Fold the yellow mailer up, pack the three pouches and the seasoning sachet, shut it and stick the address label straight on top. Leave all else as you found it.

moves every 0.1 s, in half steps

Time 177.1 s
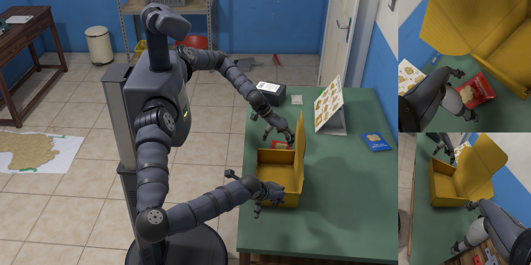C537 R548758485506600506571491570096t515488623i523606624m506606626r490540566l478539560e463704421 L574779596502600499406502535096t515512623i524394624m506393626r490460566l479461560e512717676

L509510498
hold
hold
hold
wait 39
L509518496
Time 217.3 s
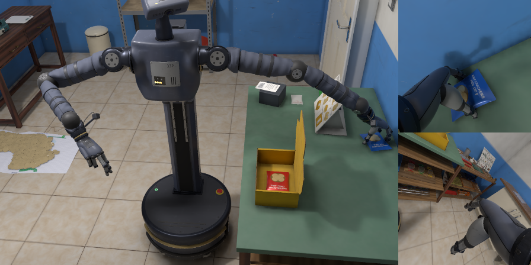C537 R386768554506600494572491431096t515488623i523606624m506606626r490540566l478539560e320715637 L686789604502600500401502487090t514506625i524402626m506402625r490460561l479460555e592705621

Lr500500497l500500498
L500502500
Lr500499497l500500498
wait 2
L500500500i499512502r499499499l500499499
L500498500
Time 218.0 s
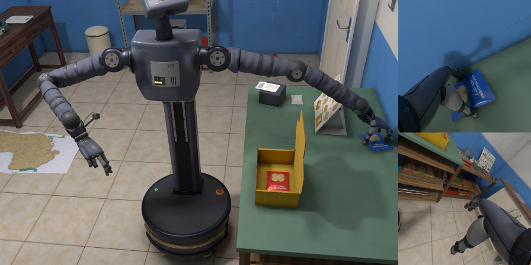C537 R386768554506600494572491431096t515488623i523606624m506606626r490540566l478539560e320715637 L686789604502600500401502487090t515506625i524402626m506402625r490459557l479460552e592705621

L500494500
L500490500t501478503r500499499l500499499
L498484500
L500476500t500482501i500508500m500511499r500499499
L498462500m500512499
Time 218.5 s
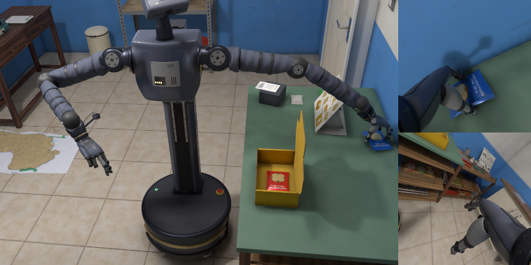C537 R386768554506600494572492431096t515488623i523606624m506606626r490540566l478539560e320715637 L686786604502600500401502487080t515501626i524408627m506403626r490458556l478458551e593701622

L490452500t500482501i500506500m500511499
L480442498r500499500
L477442495
L484462497
L494488499
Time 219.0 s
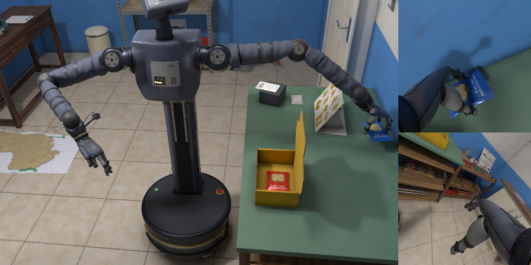C537 R386768554506600494572491431096t515488623i523606624m506606626r490540566l478539560e320715637 L682773603502600500401502487080t515500626i524408626m506402626r490457556l478458551e594686631

hold
hold
hold
hold
hold
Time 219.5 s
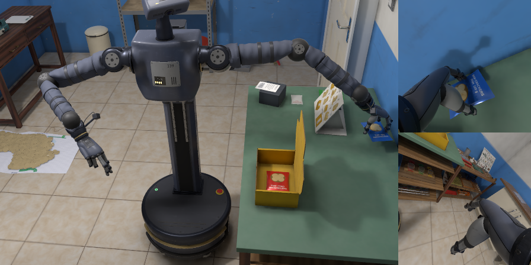C537 R386768554506600494572491431096t515488623i523606624m506606626r490540566l478539560e320715637 L682773603502600500401502487080t515500626i524408626m506402626r490457556l478458551e594686631

hold
hold
hold
hold
hold
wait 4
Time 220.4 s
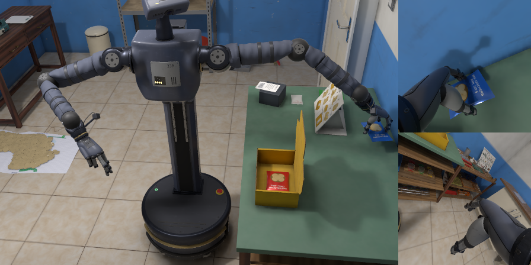C537 R386768554506600494572491431096t515488623i523606624m506606626r490540566l478539560e320715637 L682773603502600500401502487080t515500626i524408626m506402626r490457556l478458551e594686631

hold
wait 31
L470486486502516502500
L443476470501532504500e495450542
L430468463501538506500e490446547
L428470463501538506500e489454543
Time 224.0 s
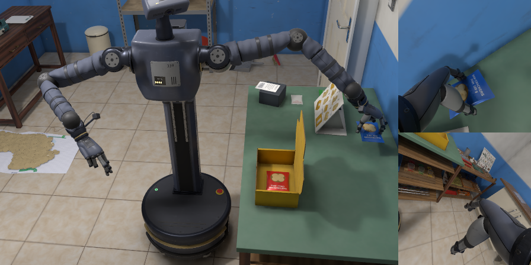C537 R386768554506600494572491431096t515488623i523606624m506606626r490540566l478539560e320715637 L671769597499600501400499509080t515500626i524408626m506402626r490457556l478458551e593678638

L430472463501538506500
L432476465501540506500
L432480476500540508500
L430482485500538508500
L427488499505536507500
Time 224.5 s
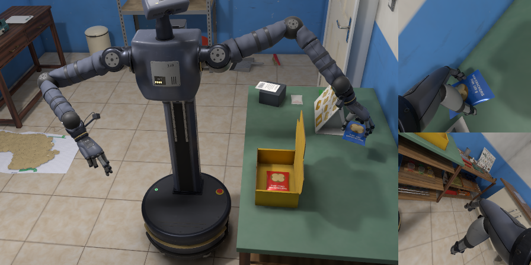C537 R386768554506600494572492431096t515488623i523606624m506606626r490540566l478539560e320714637 L652763590494600504410493544080t515500626i524408626m506402626r490457556l478458551e589668647

L425492509507538506500
L425498519509538506500
L425504527509536506500
L424506533509536506500
L423506535511538506500
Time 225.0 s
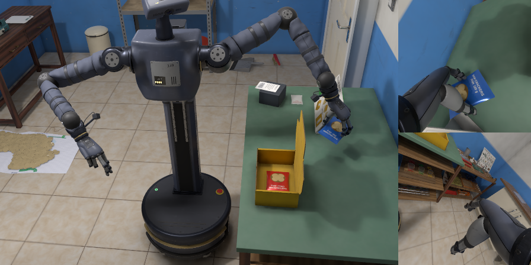C537 R386768554506600494572492431096t515488623i523606624m506606626r490540566l478539560e320714637 L631763597493599515431485571080t515500626i524408626m506402626r490457556l478458551e584662658

L423506535511538508500
L423506537509536508500
L423506535509536506500
L423506535511536506500
L425506535511536506500
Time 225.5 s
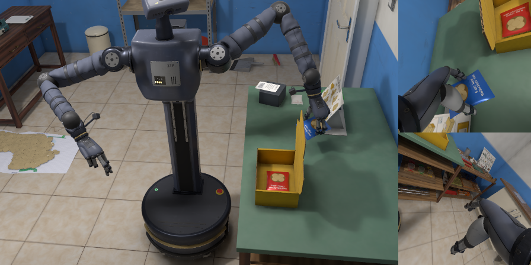C537 R386768554506600494572491431096t515488623i523606624m506606626r490540566l478539560e320714637 L611765607495596526460474588080t515500626i524408626m506402626r490457556l478458551e579659668

L425506535509538506500
L423506535509538506500
L423506535509536506500
L424504531511536506500
L428502524511536506500
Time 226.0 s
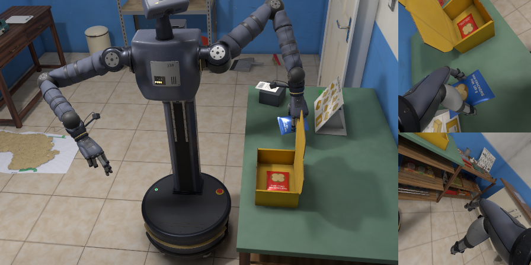C537 R386768554506600494572491431096t515488623i523606624m506606626r490540566l478539560e320714637 L590767616501593535494465593080t515500626i524408626m506402626r490457556l478458551e573657675

L429498510509534506500
L432492492505532505500e498498500
L437482469501526504500
L442474447497518504500
L446472434495516503500
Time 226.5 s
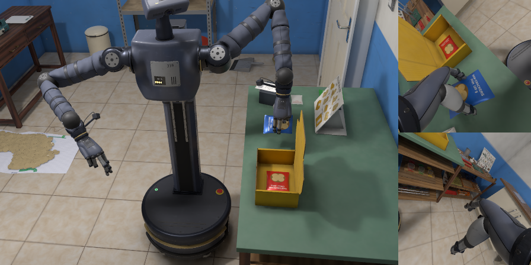C537 R386768554506600494572491431096t515488623i523606624m506606626r490540566l478539560e320714637 L573762609507593536518463591080t515500626i524408626m506402626r490457556l478458551e574655673

L454472427496514501500
L458474426496514501500
L461476424496514501500
L468482420492510500500e536532454
L476490417490502500500e536538452
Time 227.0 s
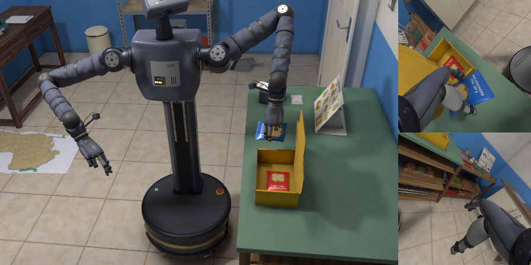C537 R386768554506600494572491431096t515488623i523606624m506606626r490540566l478539560e320714637 L563756588511595530529468590080t515500626i524408626m506402626r490457556l478458551e582660662

L487498416488494500500
L494506413484488499500
L500510414482486498500
L501514415484486499500
L503516415484486499500
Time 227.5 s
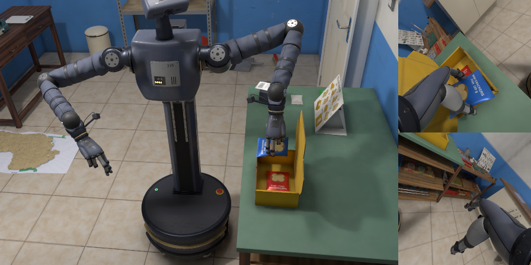C537 R386768554506600494572491431096t515488623i523606624m506606626r490540566l478539560e320714637 L562759564509598518518480596080t515500626i524408626m506402626r490457556l478458551e590671647

L503516415484486497500
L503516415484484497500
L504514421484486497500
L502508451488492498500
L501502484
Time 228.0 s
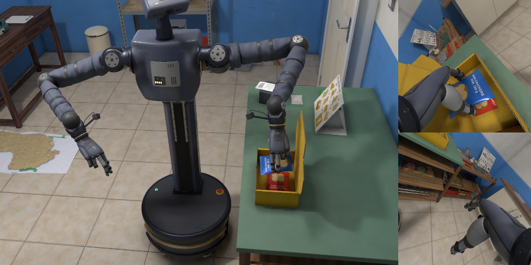C537 R386769554506600494572492431096t515488623i523606624m506606626r490540566l478539560e320714637 L563763545509599508507491599080t515500626i524408626m506402626r490457556l478458551e594683633

hold
hold
hold
hold
hold
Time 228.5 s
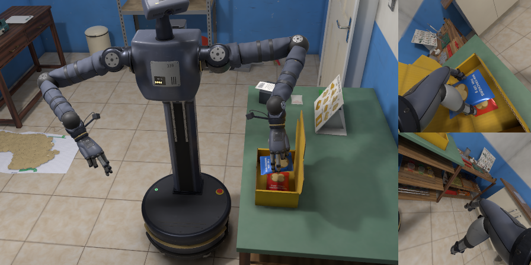C537 R386768554506600494572491431096t515488623i523606624m506606626r490540566l478539560e320714637 L563763546509599507507492599080t515500626i524408626m506402626r490457556l478458551e594683633

hold
hold
L500500500
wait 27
L507522497496500501500
L514546493494500501500
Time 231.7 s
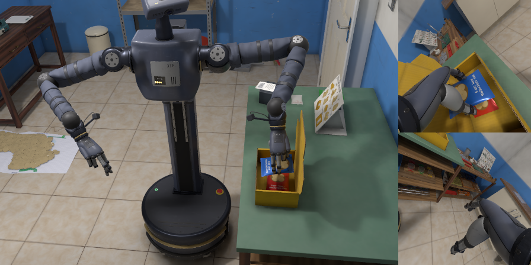C537 R386768554506600494572491431096t515488623i523606624m506606626r490540566l478539560e320714637 L564766545509599506507494600080t515500626i524408626m506402626r490457556l478458551e594683633

L511556494493500503500
L507556497491502502500
L504558501491502502500
L502554500493500503500
L500540500
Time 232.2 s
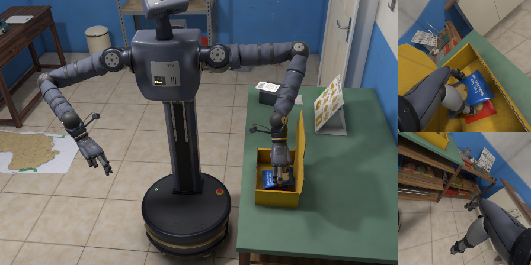C537 R386768554506600494572491431096t515488623i523606624m506606626r490540566l478539560e320714637 L565781544507600499508500600080t515500626i524408626m506402626r490457556l478458551e594688629

L500524500498500502500
L500518502498500502500
L500516502i499506501
L502510502498500500500t501489501i500502501m501507500r500501502l500501501
Lt501502500i500495500m501499500r500501503l501501502
